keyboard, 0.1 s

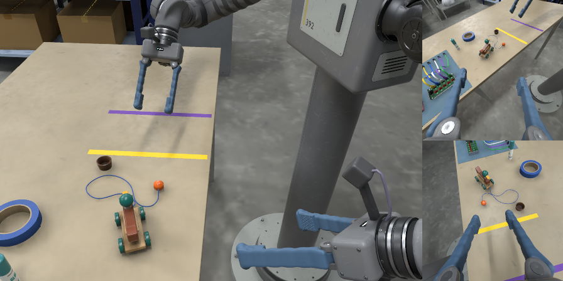R -143 493 734, -16 74 -66, -98 -3 20, 64. L 101 433 301, -62 61 49, 74 25 62, 124. Camera 656, 0 64 77, 100 -1 0

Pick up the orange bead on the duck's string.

R> d4 f11 s18 l1 x8
